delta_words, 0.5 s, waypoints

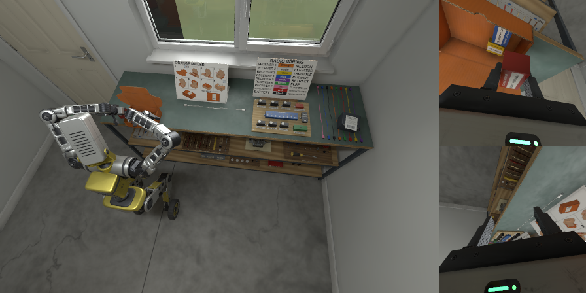R -443 1030 679, 48 85 23, -45 1 89, 80. L -749 1078 807, -3 88 46, -100 -1 -5, 41. Base. Camera 1233, -4 90 44, 100 5 0

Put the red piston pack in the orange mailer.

R right 0 L right 137 down 38 away 44 cw 11 close 3
